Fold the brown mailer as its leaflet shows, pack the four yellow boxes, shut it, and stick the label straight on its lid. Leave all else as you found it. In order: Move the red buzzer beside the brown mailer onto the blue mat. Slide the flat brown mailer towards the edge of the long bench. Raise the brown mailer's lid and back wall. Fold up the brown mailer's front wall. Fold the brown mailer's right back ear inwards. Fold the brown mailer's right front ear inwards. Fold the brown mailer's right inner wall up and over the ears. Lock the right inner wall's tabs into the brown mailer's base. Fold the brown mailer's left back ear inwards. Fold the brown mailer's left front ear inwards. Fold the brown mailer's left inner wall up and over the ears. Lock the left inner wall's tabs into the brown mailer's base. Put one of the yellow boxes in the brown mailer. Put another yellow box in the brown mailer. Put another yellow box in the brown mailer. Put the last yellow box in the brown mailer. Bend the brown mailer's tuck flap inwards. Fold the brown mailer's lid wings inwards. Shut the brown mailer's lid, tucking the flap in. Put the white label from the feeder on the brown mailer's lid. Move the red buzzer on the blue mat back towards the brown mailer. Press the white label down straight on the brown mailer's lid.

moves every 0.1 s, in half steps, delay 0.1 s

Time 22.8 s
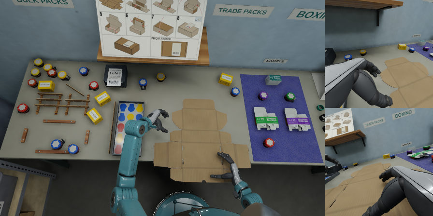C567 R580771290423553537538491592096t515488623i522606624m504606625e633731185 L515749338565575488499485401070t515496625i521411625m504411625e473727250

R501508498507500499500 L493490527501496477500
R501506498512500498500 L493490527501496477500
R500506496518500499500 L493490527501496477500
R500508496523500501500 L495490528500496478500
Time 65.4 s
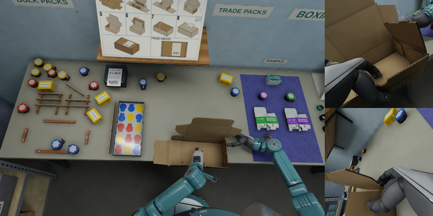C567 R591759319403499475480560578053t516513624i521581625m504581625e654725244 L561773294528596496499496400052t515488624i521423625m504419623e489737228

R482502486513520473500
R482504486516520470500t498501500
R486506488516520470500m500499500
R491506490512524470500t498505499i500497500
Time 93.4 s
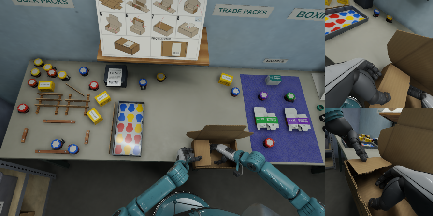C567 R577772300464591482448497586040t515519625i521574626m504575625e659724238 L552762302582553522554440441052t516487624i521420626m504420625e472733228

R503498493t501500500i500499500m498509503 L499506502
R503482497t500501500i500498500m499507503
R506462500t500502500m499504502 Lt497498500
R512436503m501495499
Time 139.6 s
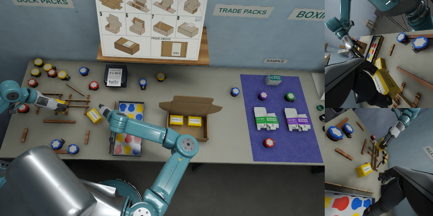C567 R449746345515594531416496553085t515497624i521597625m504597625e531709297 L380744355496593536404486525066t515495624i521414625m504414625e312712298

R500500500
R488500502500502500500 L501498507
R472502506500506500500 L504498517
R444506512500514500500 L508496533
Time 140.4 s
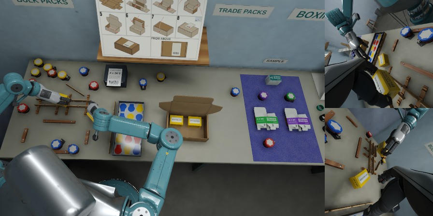C567 R433748349519594528423497564085t515497624i521597625m504597625e513711304 L383743365497593535404487525066t515495624i521414625m504414625e320716306

R444534512502512501500 L518492557
R472538506 L512494539
R491534501 L507498525
R500520500 L504498512
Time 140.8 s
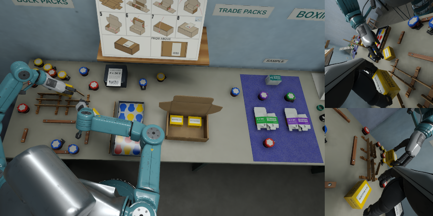C567 R420754352522594526430497571085t515497624i521597625m504597625e498714307 L387741377497593535404487525066t515495624i521414625m504414625e329716315

R502508501
hold
hold
hold
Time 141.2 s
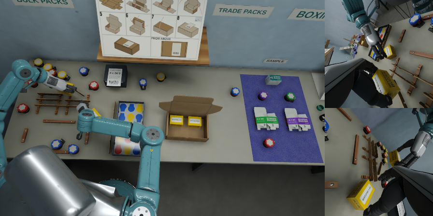C567 R420757352522594527429496571085t515497624i521597625m504597625e498715306 L387741378497593536404487525066t515495624i521414625m504414625e330716316

R500508500500502500500
R500520500
R500536500500504500500
R500544500500504500500
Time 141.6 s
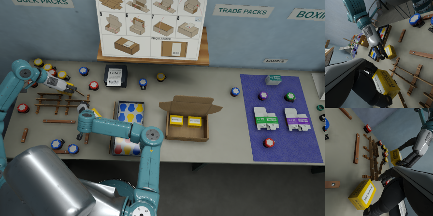C567 R420760352522594526430496572085t515497624i521597625m504597625e498716306 L387741378497593536404487525066t515495624i521414625m504414625e330716316

R500542500500504500500
R500532500t500502500i500498500m500497500
R500524500t500505500i500495500m500494500
R500518500
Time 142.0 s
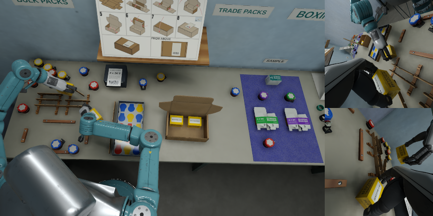C567 R420768352523594526432497573082t515498625i521595626m504595625e497721304 L387741378497593536404487525066t515495624i521414625m504414625e330716316

R500510500t500504500i500496500m500495500
Rt500504500i500495500m500495500
Rt500504500m500495500
Rt500504500i500496500m500495500
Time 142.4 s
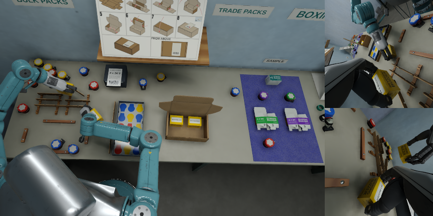C567 R420769352523594526432496573070t515503625i521589625m504588625e497722304 L387741378497593536404487525066t515495624i521414625m504414625e330716316

Rt500499500i500495500m500500501
Rm500501500
Rt500503500i500499500m500499500
Rt500510500i500499500m500497499
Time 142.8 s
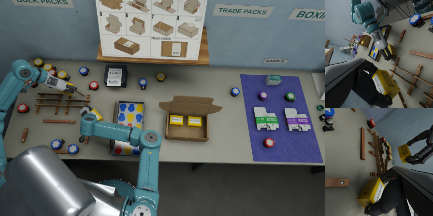C567 R420769352523594526432496573069t515502624i521586625m504588625e497722304 L387741378497593536404487525066t515495624i521414625m504414625e330716316

Rt501514500i500496500m500496500
R500498500t500512500i500494500
R500488500i500492500m500495500
R500470500m500494499
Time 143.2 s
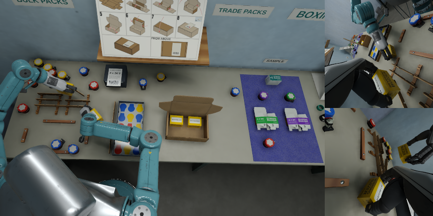C567 R420769352523594526432496573066t515506624i521587625m504587625e497722304 L387741378497593536404487525066t515495624i521414625m504414625e330716316

R502444501e506466513
R509424499500498500500
R535422493500492500500
R566436485500484500500 L503500499
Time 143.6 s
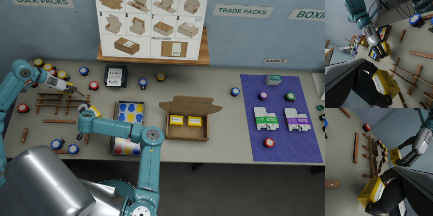C567 R421757352523594526431496572065t515505624i521586626m504586625e498716306 L387741378497593536404487525066t515495624i521414625m504414625e330716316

R589458482500478500500 L512500492
R599474479498474499500 L524502484
R602484476498474499500e615480460 L543504468
R602484476500474500500e613476450 L562504454
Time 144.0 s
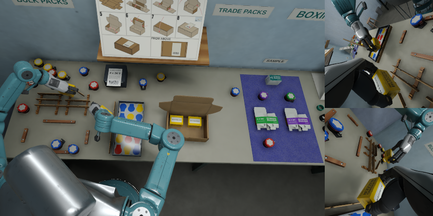C567 R440748348518594530420496560065t515505624i521586626m504586625e518712303 L391741376496593536404487525066t515495624i521414625m504414625e330717316

R604486477500474500500 L576504444
R603488479498474499500 L582506440
R603490479498474499500 L583506438500498500500
R603492479500474500500 L583506438
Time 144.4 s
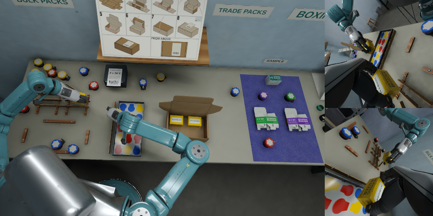C567 R461745343512594533410496544065t515505624i521586626m504586625e540707290 L407742364496593536404486525066t515495624i521414625m504414625e333720316

R599492479500476500500 L579506441
R590492480498478499500 L571504446
R566494485498484499500 L552504461
R542496493500490500500 L534502475
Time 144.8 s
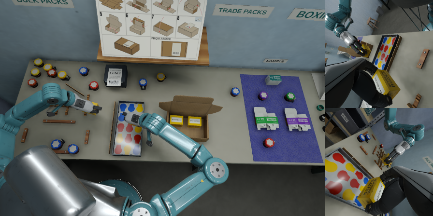C567 R481744338506594534404496528065t515505624i521586626m504586625e555703274 L422743352496593536404486524066t515495624i521414625m504414625e341724319

R519500497 L515502489
R507500499499498497500
R500500500
hold
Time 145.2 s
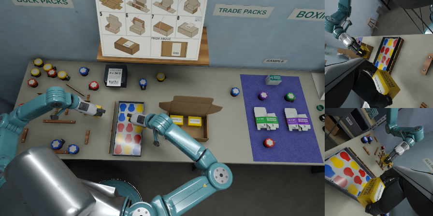C567 R484743337506594534403497525065t515505624i521586626m504586625e558702269 L425744350496593536404486524066t515495624i521414625m504414625e344725320

hold
B500498500
B500492502
B501483504
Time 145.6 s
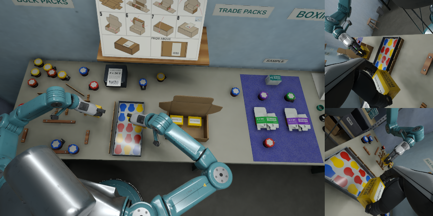C567 R484743337506594534403497525065t515505624i521586626m504586625e558702269 L425744350496593536404487524066t515495624i521414625m504414625e344725320

B502473507
B502464509
B502456511
Rt501512500m500496500 B503450513
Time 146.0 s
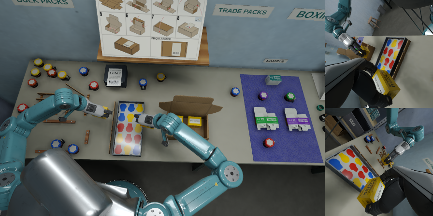C567 R495743337505594534403497523065t515505624i521586626m504586625e568702270 L435744348495593536403487522066t515495624i521414625m504414625e353725317

B504444515
B504439516
B504435517
B504433517
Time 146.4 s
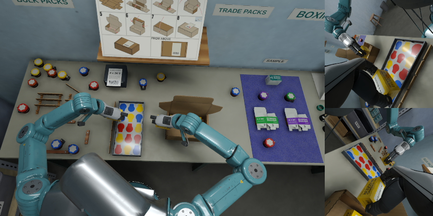C567 R515743337504594534402497518065t516505624i521586626m504586625e590702273 L455744345494593536402487517066t515495624i521414625m504414625e373725310

B504432518
B505431518
B505432518
B504435517
